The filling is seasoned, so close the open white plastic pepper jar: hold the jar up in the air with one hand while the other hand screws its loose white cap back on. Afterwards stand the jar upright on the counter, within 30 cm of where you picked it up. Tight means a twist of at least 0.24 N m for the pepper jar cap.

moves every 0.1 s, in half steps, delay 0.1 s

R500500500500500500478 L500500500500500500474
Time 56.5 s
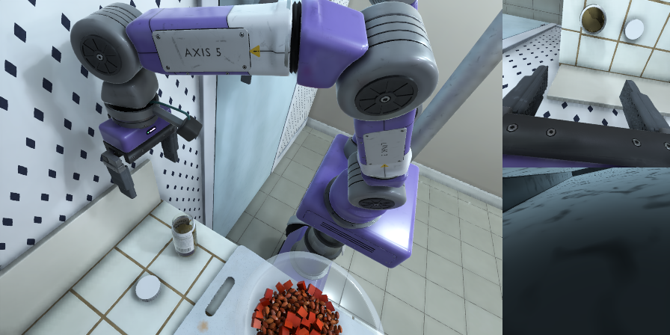C547 R513587416500600500549500587094e588524423 L466592320500600500451500413094e540527314

R497504494500498502500 L500502498500496500500
R494510485501494508500 L499508494500488500500
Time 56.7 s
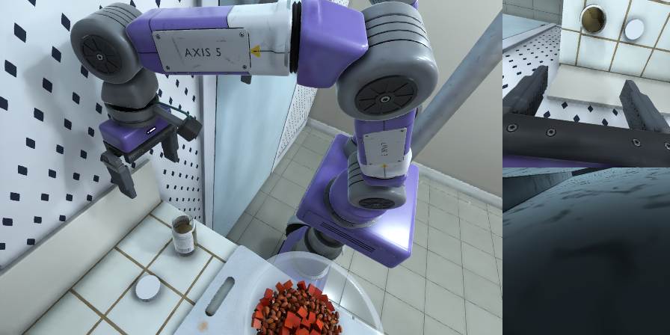C547 R513587416500600500548500587094e588524423 L466592320500600500452500412094e540527314

R490520465502486516500 L500516486500476500500
R484532447501476524500 L500524480500464500500
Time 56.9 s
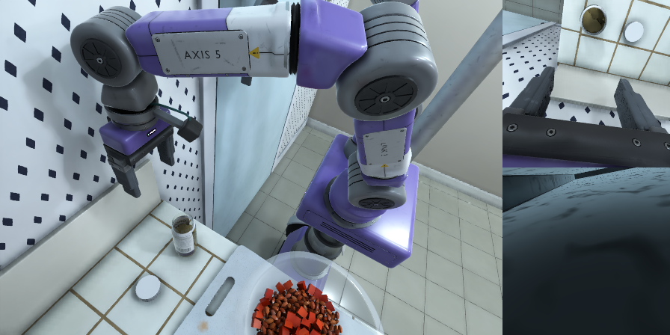C547 R512588414496600500545502589076e588523423 L466593319500600500457500410071e540528314

R478540430501470530500 L501532474500452500500
R472548417500464536500 L499540470500442500500
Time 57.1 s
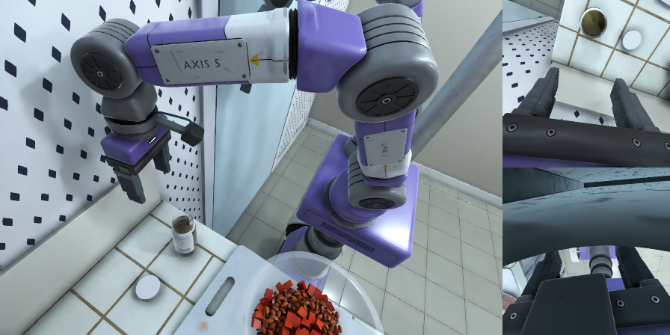C547 R510592407486599500536505593072e591522422 L466596316500600500472500404068e540528313

R470550411501462540500 L498542466500438500500
R472550409501460540500 L500542466500436500500
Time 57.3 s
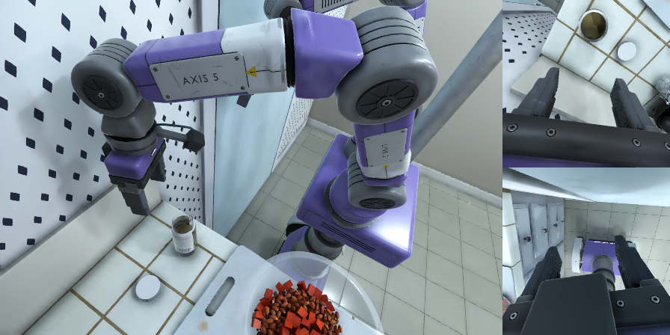C547 R507598398472596497521509597072e592521421 L466601313500600500495500400068e539528313

R474550408499460540500 L500542466500436500500
R474550408496460539500 L498542466500438500500
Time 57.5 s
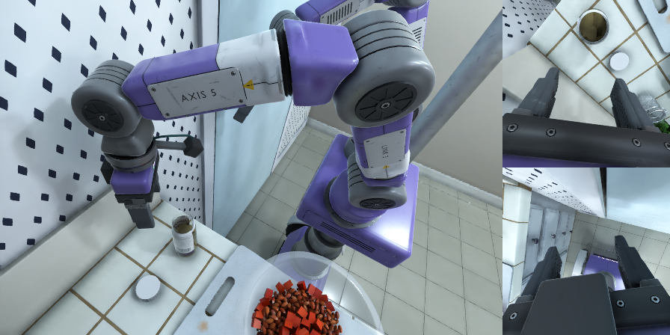C547 R504604388459591492505511599072e592521419 L466606309500600500519500402068e539529312

R471550407494460539500 L498542466500438500500
R473550404492462539500 L500542468500436500500
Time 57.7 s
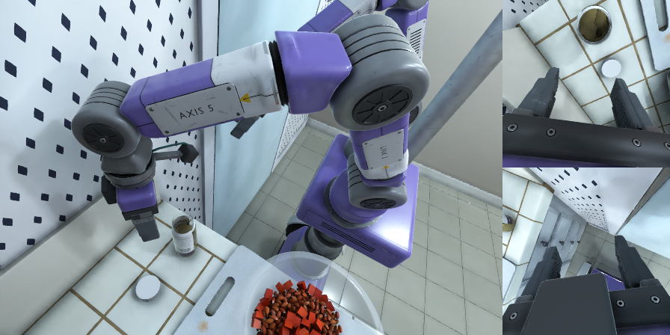C547 R501609378448584484488512599072e591521416 L466610305500600500542500409068e537530312

R477550402490462539500 L500542468500436500500
R479548400490462539500 L500542466500438500500
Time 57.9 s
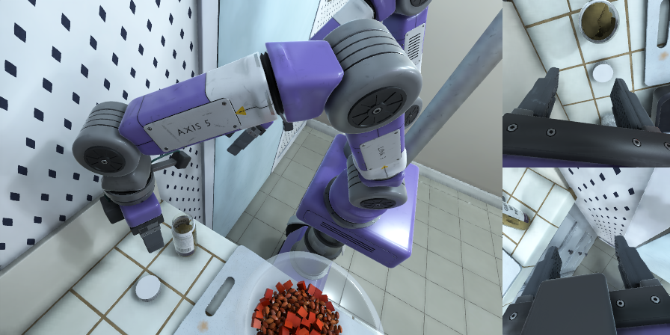C547 R498615367439575473472512595072e587522409 L466615302500600500563500422068e536531312

R477546402489462542500 L498542466500438500500
R475546402485464542500 L498542466498436500500
